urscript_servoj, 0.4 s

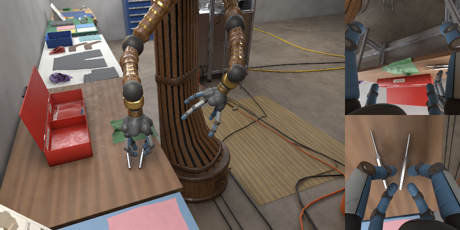R joints -37 -43 86 88 43 -86 -42, 95 -797 906, 0 0 -100, 99 -16 0, 41, tips 0 -31 178, 29 0 178, 0 30 177, -30 0 177. L joints -54 48 -37 35 63 -77 -139, 245 -494 943, -53 -20 -82, 79 -46 -40, 195, tips 0 109 179, 110 0 179, 0 -110 179, -110 0 179. Torso joints 602. Base. Camera 654 -1505 1599, -42 75 -51, 88 47 -3
servoj([-0.6395, -0.7489, 1.5029, 1.5408, 0.7506, -1.5019, -0.7391]) # right
rq_move(201) # right
set_thumb([0.000, -0.031, 0.178]) # right
set_index([0.029, 0.000, 0.178]) # right
set_middle([0.000, 0.030, 0.177]) # right
set_ring([-0.030, 0.000, 0.177]) # right
servoj([-0.9377, 0.8299, -0.6403, 0.6094, 1.0921, -1.3429, -2.4228]) # left
rq_move(0) # left
set_thumb([0.000, 0.109, 0.179]) # left
set_index([0.110, 0.000, 0.179]) # left
set_middle([0.000, -0.110, 0.179]) # left
set_ring([-0.110, 0.000, 0.179]) # left
set_torso([0.602])
set_base([0.000, 0.000, 0.0000])

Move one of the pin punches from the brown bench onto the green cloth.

servoj([-0.6613, -0.7330, 1.5228, 1.5041, 0.7370, -1.4907, -0.6828]) # right
rq_move(204) # right
set_thumb([0.000, -0.029, 0.178]) # right
set_index([0.028, 0.000, 0.178]) # right
set_middle([0.000, 0.029, 0.177]) # right
set_ring([-0.028, 0.000, 0.177]) # right
set_base([0.000, 0.000, -0.0002])
